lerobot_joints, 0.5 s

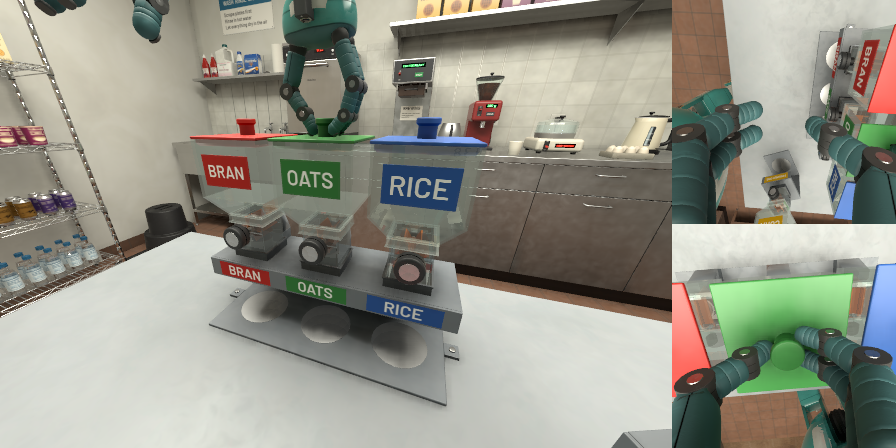R joints 112 18 -83 43 -74 96 -21, 548 16 341, -1 -4 -100, -36 -93 4, 18, tips 0 -17 144, 12 17 146, -12 18 146. L joints 111 62 -74 96 -64 102 41, 419 164 422, -6 1 -100, 94 -35 -6, 36, tips 0 27 145, 12 -26 147, -12 -26 147. Torso joints 488. Base. Head 0 23. Camera 201 0 341, 92 0 -39, 0 -100 0
{"right_j1.pos": 112.2, "right_j2.pos": 18.1, "right_j3.pos": -82.8, "right_j4.pos": 42.6, "right_j5.pos": -73.6, "right_j6.pos": 96.5, "right_j7.pos": -21.5, "right_grip.pos": 14, "right_thumb_x.pos": 0.0, "right_thumb_y.pos": -17.1, "right_thumb_z.pos": 144.4, "right_index_x.pos": 11.5, "right_index_y.pos": 17.1, "right_index_z.pos": 146.2, "right_middle_x.pos": -11.5, "right_middle_y.pos": 18.1, "right_middle_z.pos": 146.5, "left_j1.pos": 111.1, "left_j2.pos": 61.9, "left_j3.pos": -73.8, "left_j4.pos": 96.4, "left_j5.pos": -63.8, "left_j6.pos": 102.1, "left_j7.pos": 41.2, "left_grip.pos": 29, "left_thumb_x.pos": 0.0, "left_thumb_y.pos": 27.1, "left_thumb_z.pos": 145.5, "left_index_x.pos": 11.5, "left_index_y.pos": -25.9, "left_index_z.pos": 147.0, "left_middle_x.pos": -11.5, "left_middle_y.pos": -26.3, "left_middle_z.pos": 146.9, "t1.pos": 487.6, "forward.pos": 0.0, "left.pos": 0.0, "turn_left.pos": 0.0, "pan.pos": 0.0, "tilt.pos": 22.8}

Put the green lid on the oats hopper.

{"right_j1.pos": 113.5, "right_j2.pos": 17.8, "right_j3.pos": -82.5, "right_j4.pos": 41.0, "right_j5.pos": -73.2, "right_j6.pos": 97.9, "right_j7.pos": -22.3, "right_grip.pos": 30, "right_thumb_x.pos": 0.0, "right_thumb_y.pos": -28.8, "right_thumb_z.pos": 145.2, "right_index_x.pos": 11.5, "right_index_y.pos": 25.6, "right_index_z.pos": 146.2, "right_middle_x.pos": -11.5, "right_middle_y.pos": 26.2, "right_middle_z.pos": 146.5, "left_j1.pos": 111.1, "left_j2.pos": 61.9, "left_j3.pos": -73.7, "left_j4.pos": 96.5, "left_j5.pos": -63.8, "left_j6.pos": 102.1, "left_j7.pos": 41.2, "left_grip.pos": 29, "left_thumb_x.pos": 0.0, "left_thumb_y.pos": 26.8, "left_thumb_z.pos": 145.4, "left_index_x.pos": 11.5, "left_index_y.pos": -25.8, "left_index_z.pos": 147.1, "left_middle_x.pos": -11.5, "left_middle_y.pos": -26.4, "left_middle_z.pos": 146.8, "t1.pos": 487.5, "forward.pos": 0.1, "left.pos": 0.1, "turn_left.pos": 0.0, "pan.pos": 0.0, "tilt.pos": 22.9}
